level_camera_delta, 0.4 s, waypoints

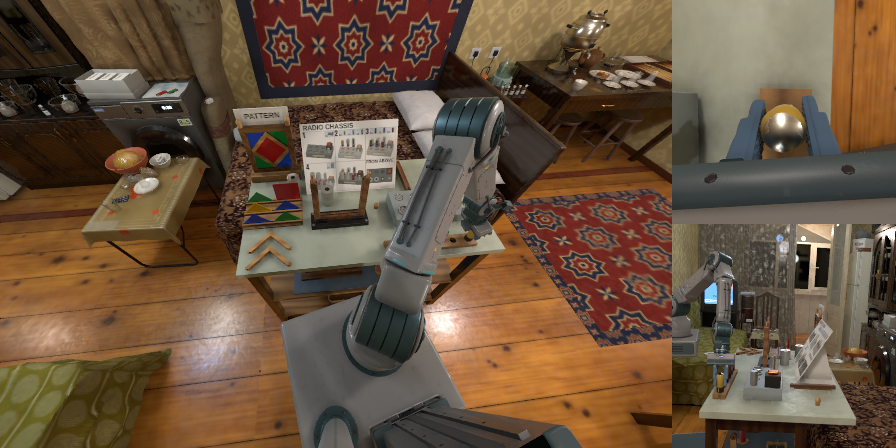R 526 707 477, 42 90 9, 20 0 -98, 30. Base. Camera 767, 0 81 59, 100 0 0

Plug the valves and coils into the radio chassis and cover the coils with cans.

R499485500500500500490 B500500500
